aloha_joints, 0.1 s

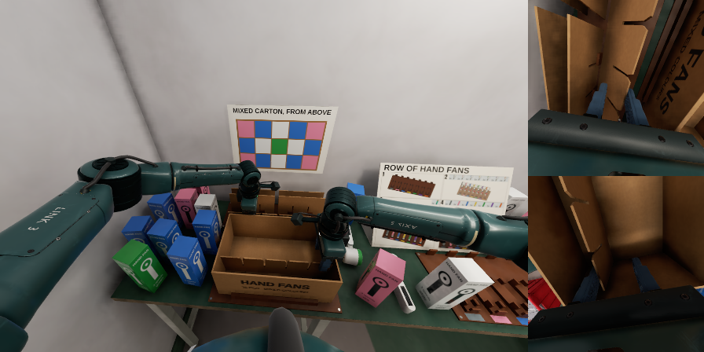R joints 74 39 -91 111 -105 84 -19, 401 -131 94, 0 0 -100, 100 2 0, 53. L joints 84 19 -105 72 79 -66 -32, 575 92 74, 21 0 -98, -98 -1 -21, 30. Torso joints 419. Base. Head 5 36. Camera 116 8 576, 81 7 -59, 9 -100 0
[1.462, 0.325, -1.831, 1.249, 1.378, -1.145, -0.553, 0.27, 1.298, 0.687, -1.596, 1.936, -1.841, 1.458, -0.323, 0.48, 0.419, 0.000, 0.000, 0.000, 0.087, 0.630]

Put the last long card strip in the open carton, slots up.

[1.471, 0.331, -1.834, 1.261, 1.343, -1.124, -0.532, 0.27, 1.298, 0.688, -1.596, 1.936, -1.841, 1.458, -0.323, 0.48, 0.419, 0.000, 0.000, 0.000, 0.088, 0.630]
